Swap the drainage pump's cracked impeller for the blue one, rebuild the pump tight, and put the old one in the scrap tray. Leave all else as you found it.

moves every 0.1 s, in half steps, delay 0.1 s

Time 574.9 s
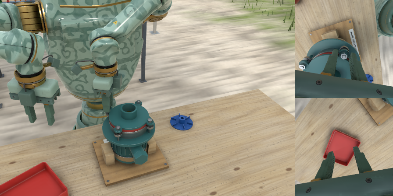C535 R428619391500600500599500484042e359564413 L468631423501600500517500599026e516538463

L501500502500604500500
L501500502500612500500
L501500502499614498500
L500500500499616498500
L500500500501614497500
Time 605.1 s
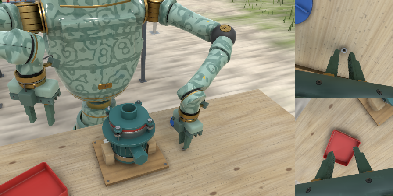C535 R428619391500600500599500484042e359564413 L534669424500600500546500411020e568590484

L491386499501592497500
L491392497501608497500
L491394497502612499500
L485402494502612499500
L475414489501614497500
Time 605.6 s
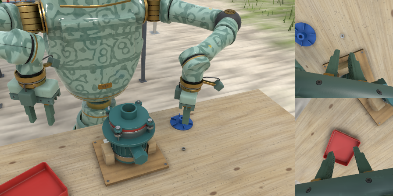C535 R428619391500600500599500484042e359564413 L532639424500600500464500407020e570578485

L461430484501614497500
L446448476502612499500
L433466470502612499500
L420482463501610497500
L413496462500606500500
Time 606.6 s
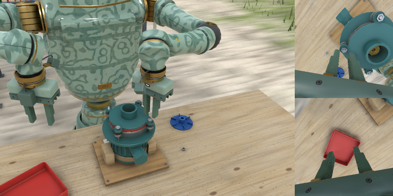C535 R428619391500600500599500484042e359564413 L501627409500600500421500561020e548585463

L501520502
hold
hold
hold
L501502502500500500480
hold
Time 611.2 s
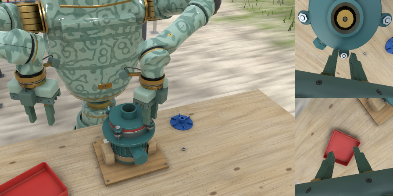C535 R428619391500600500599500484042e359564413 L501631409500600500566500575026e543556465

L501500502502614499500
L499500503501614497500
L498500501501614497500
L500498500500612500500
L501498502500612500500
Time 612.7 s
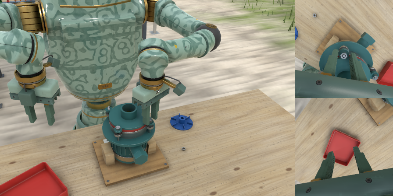C535 R428619391500600500599500484042e359564413 L501631409500600500425500434026e548586463

L500500500499614498500
L500500500499614498500
L499500503502614499500
L499500503502608499500
L500500500500566500500e498510501
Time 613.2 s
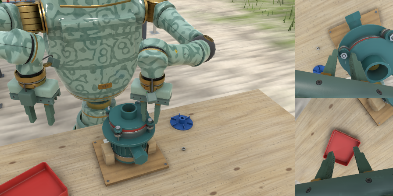C535 R428619391500600500599500484042e359564413 L501631409500600500407500536026e545595463

hold
L501498502500502500500
hold
L500498500499500498474
hold
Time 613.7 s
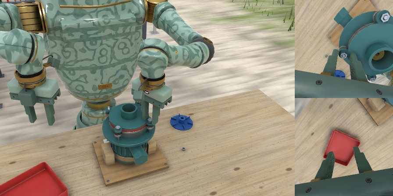C535 R428619391500600500599500484042e359565413 L501631409500600500421500561026e544596463

L501500502498492501500
L501500502498452501500
L501498502500408500500
L501498502501388502500
L500498500499386503500
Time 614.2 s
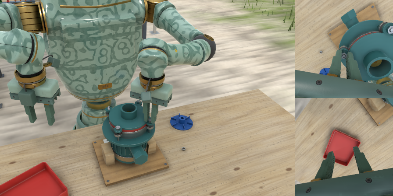C535 R428619391500600500599500484042e359565413 L501631409500600500405500530012e546593463

L501498502498386501500e509468501
L501498502500384500500
L501498502500384500500
L501498502498386501500
L500498500499386503500
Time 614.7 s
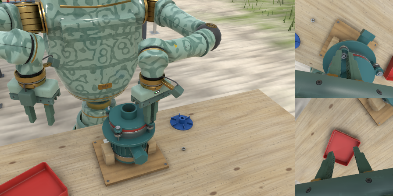C535 R428619391500600500599500484042e359565413 L501631409500600500430500429012e548583463

L501498502499386503500
L501498502500386500500
L501498502500386500500
L501498502498386501500
L501498502499386503500
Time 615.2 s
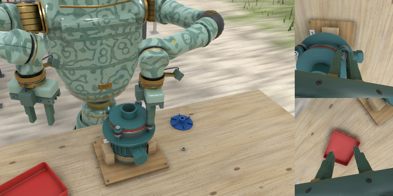C535 R428619391500600500599500484042e359565413 L501631409500600500531500405012e548573464

L501498502499388503500
L501498502500388500500
L501498502500386500500
L501498502500384500500
L501498502499388503500
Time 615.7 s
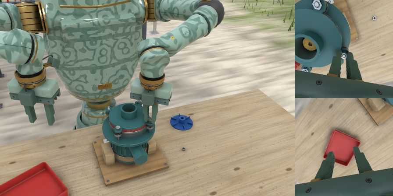C535 R428619391500600500599500484042e359565413 L501631409500600500599500484012e546563464

L501498502499386503500
L499498503500386500500
L499498503500384500500
L499498503498386501500
L499498503498396501500
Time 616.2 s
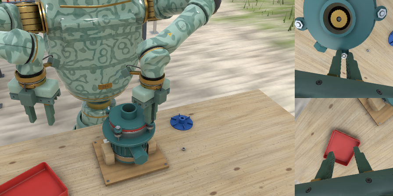C535 R428619391500600500599500484042e359565413 L501631409500600500560500580012e542553465

L501498502501434502500
L501498502500478500500
hold
hold
L499498503500502500514
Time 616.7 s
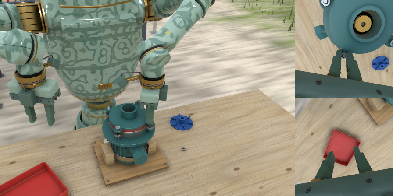C535 R428619391500600500599500484042e359565413 L501631409500600500513500599012e539549465

hold
L499498503500500500500
L500498500
L500500500500508500500
L500500500500548500500
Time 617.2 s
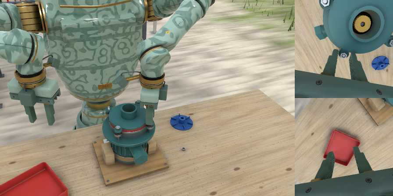C535 R428619391500600500599500484042e359564413 L501630409500600500514500599026e539549465

L501498502500592500500
L501500502499612498500e523532499
L500500500501614497500
L498500501501614497500
L500498500502614499500
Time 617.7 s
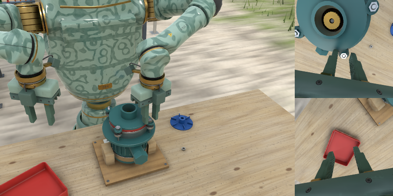C535 R428619391500600500599500484042e359565413 L501630409500600500587500550026e543556465

L501500502502614499500
L501500502499614498500
L499500503499614498500
L501500502501614497500
L500500500501614497500
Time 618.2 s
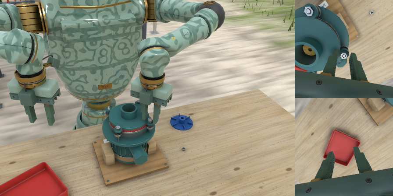C535 R428619391500600500599500484042e359565413 L501630409500600500585500447026e548567464

L498500501502614499500
L499500503502616499500
L501500502499614498500
L500500500499612498500
L500500500501614497500
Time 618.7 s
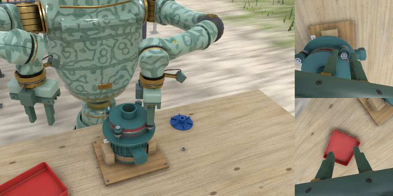C535 R428619391500600500599500484042e359565413 L501630409500600500491500400026e549577464

L498498501502614499500
L499498503500614500500
L501500502499614498500
L501500502499614498500
L498500501502614499500
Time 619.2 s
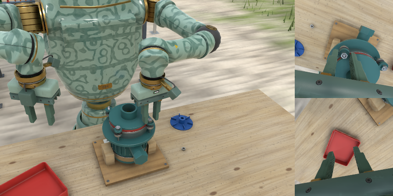C535 R428619391500600500599500484042e359565413 L501630409500600500413500452026e548586463

L498500501502614499500
L501500502499614498500
L501500502499606498500e485538501
L500498500500564500500
L498500501500524500500
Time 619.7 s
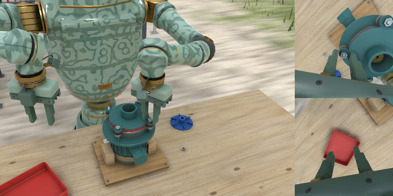C535 R428619391500600500599500484042e359565413 L501630409500600500418500558026e545595463

hold
hold
L501498502500498500474
hold
hold
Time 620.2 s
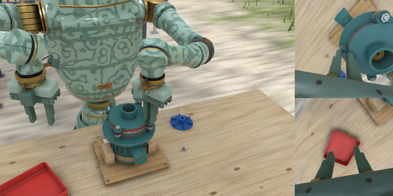C535 R428619391500600500599500484042e359564413 L501631409500600500421500561012e544597463

hold
L498498501500492500500
L500498500500452500500
L500498500500410500500
L500498500498388501500
L500498500498384501500
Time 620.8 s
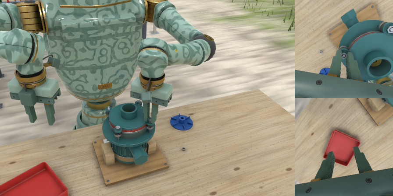C535 R428619391500600500599500484042e359564413 L501631409500600500405500530012e546593463

L500498500499386503500
L500498500499388503500e506470500
L500498500500386500500
L500498500500386500500
L500498500498386501500
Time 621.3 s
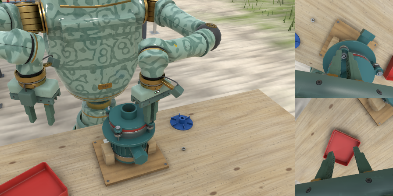C535 R428619391500600500599500484042e359565413 L501631409500600500422500437012e548583463

L500498500498386501500
L501498502499386503500
L501498502499386503500
L501498502500386500500
L501498502500386500500
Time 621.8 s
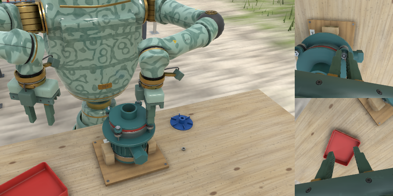C535 R428619391500600500599500484042e359564413 L501630409500600500530500405012e549573464

L501498502498386501500
L501498502499386503500
L501498502501388502500
L501498502500386500500
L501498502500384500500
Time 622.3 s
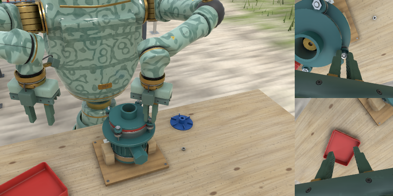C535 R428619391500600500599500484042e359564413 L501630409500600500598500482012e547563464

L501498502499386503500
L499496503498388501500
L499496503500388500500
L499496503501386502500
L501496502498394501500e486476503
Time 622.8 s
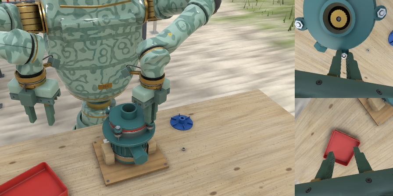C535 R428619391500600500599500484042e359564413 L501630409500600500561500579012e542553465

L501496502498436501500
L501496502498478501500
L499496503500496500500
hold
hold
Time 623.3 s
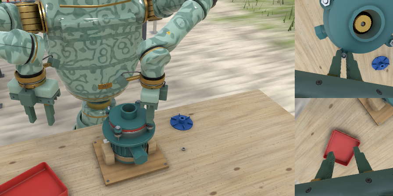C535 R428619391500600500599500484042e359564413 L501630409500600500513500599012e540550465

L499498503500500500514
hold
hold
L500498500
L500498500500508500500
L501500502500550500500
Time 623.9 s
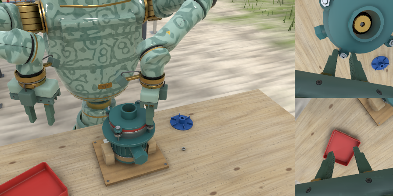C535 R428619391500600500599500484042e359564413 L501630409500600500513500599026e540550465

L501500502500592500500
L501500502501610497500
L500500500501614497500
L500500500499614498500
L500500500500614500500
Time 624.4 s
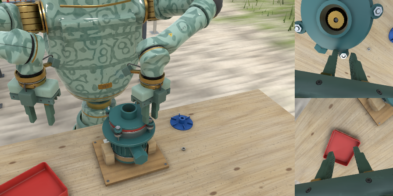C535 R428619391500600500599500484042e359564413 L501630409500600500580500560026e544558465

L501500502502616499500
L501500502501614497500
L498500501499612498500
L498498501499614498500
L501498502501616497500
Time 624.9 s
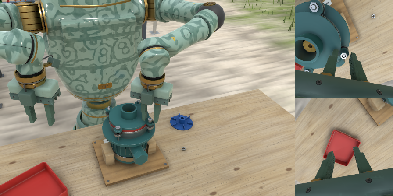C535 R428619391500600500599500484042e359564413 L501630409500600500590500457026e548568464

L501500502501614497500
L500500500502612499500
L498500501502616499500
L499500503499614498500
L501500502499614498500
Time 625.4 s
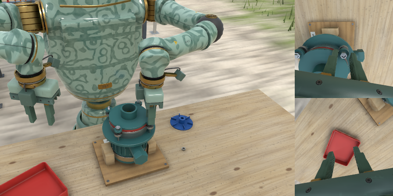C535 R428619391500600500599500484042e359564413 L501630409500600501503501400026e548578463

L501500502499612498500
L498500501500614500500
L498500501502614499500e491540497
L500500500501614497500
L500498500499612498500
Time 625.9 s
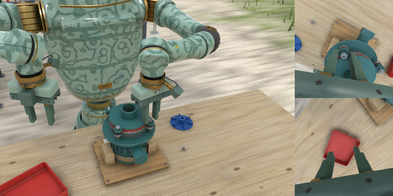C535 R428619391500600500599500484042e359564413 L501630409500600500412500452026e547588463

L501498502499616498500
L499500503500616500500
L499500503502606499500
L500500500499564498500e496508499
L500500500500522500500
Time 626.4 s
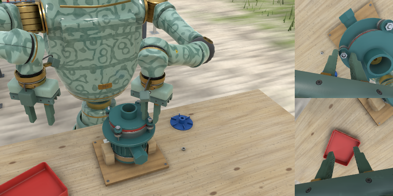C535 R428619391500600500599500484042e359565413 L501630409500600500415500553026e544597463

hold
L501498502500500500500
L499498503500500500474
hold
L500498500
hold
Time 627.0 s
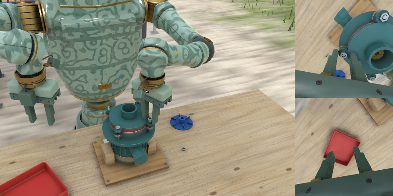C535 R428619391500600500599500484042e359564413 L501630409500600500421500562026e544596463

hold
hold
L501500502500492500500
L501500502498452501500
L498500501498408501500
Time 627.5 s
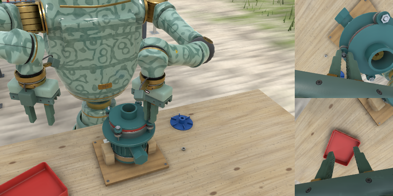C535 R428619391500600500599500484042e359564413 L501630409500600500417500556012e545596463

L500498500500388500500
L500498500500386500500
L500498500500386500500e509468501
L501498502498386501500
L500498500498386501500
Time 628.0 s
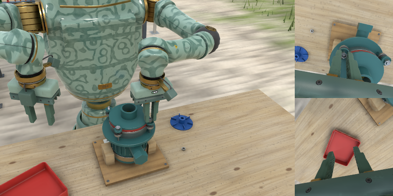C535 R428619391500600500599500484042e359565413 L501630409500600500410500456012e547587463

L500498500499386503500
L500498500499386503500
L501498502500386500500
L501498502500386500500
L501498502498386501500
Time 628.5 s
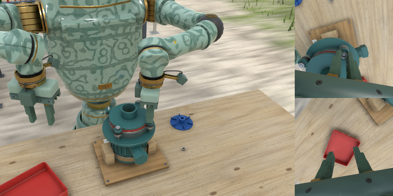C535 R428619391500600500599500484042e359565413 L501630409500600500498500400012e549577463

L501498502498386501500
L501498502499386503500
L501498502499388503500
L501498502500386500500
L501498502500384500500
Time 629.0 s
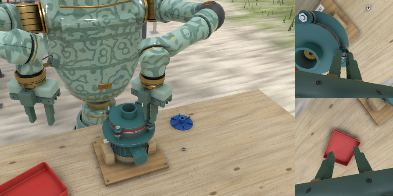C535 R428619391500600500599500484042e359565413 L501630409500600500588500453012e548567464

L501498502498386501500
L501498502499386503500
L501498502501388502500
L501498502500386500500
L501498502500386500500
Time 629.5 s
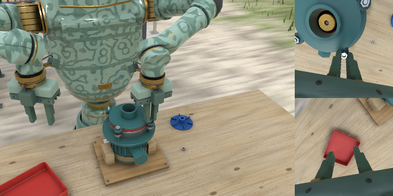C535 R428619391500600500599500484042e359565413 L501630409500600500583500555012e544557465

L501498502498384501500
L501498502498396501500e488480502
L501498502498434501500
hold
L501498502500498500500
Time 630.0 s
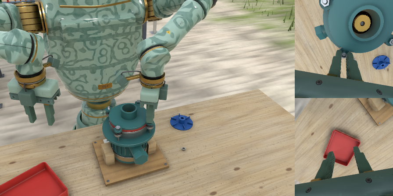C535 R428619391500600500599500484042e359564413 L501630409500600500514500599012e540550465

hold
hold
L501498502500500500514
hold
hold
L498500501
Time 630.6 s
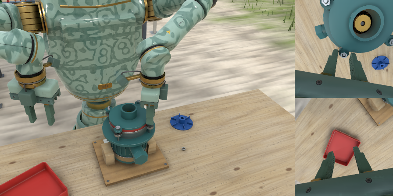C535 R428619391500600500599500484042e359564413 L502630409500600500513500599026e540550465

L498500501500508500500
L498500501500548500500
L501498502500592500500
L501500502501612497500
L500500500501614497500
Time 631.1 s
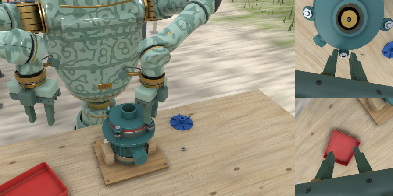C535 R428619391500600500599500484042e359564413 L501630409500600500548500588026e543554465

L500500500502614499500
L501500502502614499500
L501500502499614498500
L498500501499614498500
L498500501501612497500
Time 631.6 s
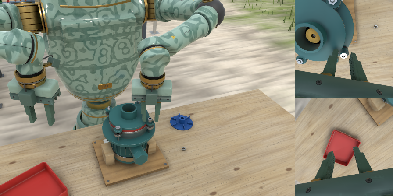C535 R428619391500600500599500484042e359564413 L502630409500600500599500487026e547564464

L500500500501614497500
L501500502500614500500
L501500502502616499500
L501498502501614497500
L498498501499612498500
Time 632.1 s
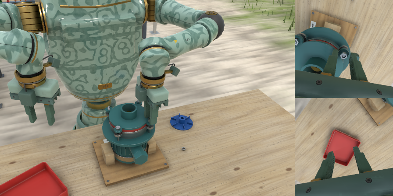C535 R428619391500600500599500484042e359564413 L502630409500600500534500406026e549575464

L498500501499612498500
L501500502501614497500
L501500502501614497500
L498500501500614500500
L498500501500614500500
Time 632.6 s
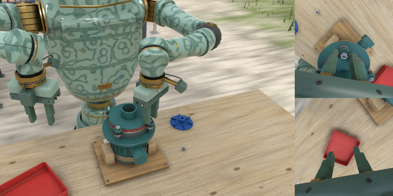C535 R428619391500600500599500484042e359564413 L502630409501600500441500419026e548584463

L501500502501614497500e489540497
L499500503501614497500
L498500501500614500500
L500498500500612500500
L501500502499606498500e491518499
